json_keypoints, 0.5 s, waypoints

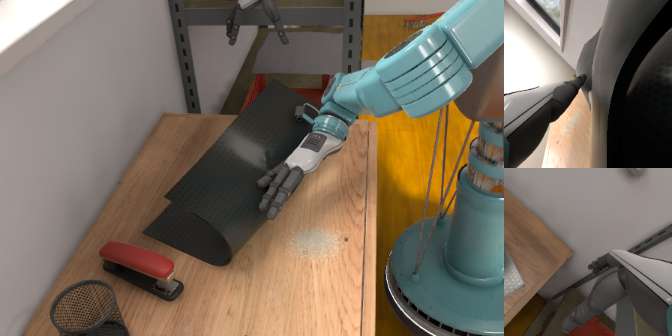R 566 42 961, 0 0 -100, 100 0 0, 96, tips 15 -12 123, 21 106 124, 4 106 125. L 441 411 806, 14 36 -92, -33 -86 -39, 30, tips 56 -104 74, 26 -144 97, 4 -153 102. Camera 333 1090 1411, 20 -78 -60, -98 -20 -8
{"right": {"points": [565.7, 41.6, 1081.4, 507.7, 41.5, 961.4, 623.7, 41.5, 961.4], "thumb": [15.0, -12.0, 123.1], "index": [21.2, 105.6, 124.3], "middle": [4.0, 106.3, 125.3]}, "left": {"points": [423.6, 367.9, 916.3, 432.7, 389.7, 796.1, 449.3, 432.2, 815.2], "thumb": [56.0, -104.0, 74.2], "index": [26.5, -143.7, 97.1], "middle": [4.2, -153.3, 102.3]}}

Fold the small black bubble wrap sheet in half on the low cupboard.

{"right": {"points": [565.8, 41.5, 1081.3, 507.8, 41.4, 961.3, 623.8, 41.5, 961.3]}, "left": {"points": [437.3, 362.4, 907.6, 446.4, 384.2, 787.3, 462.9, 426.6, 806.4], "index": [26.4, -143.7, 97.1], "middle": [4.1, -153.4, 102.3]}}
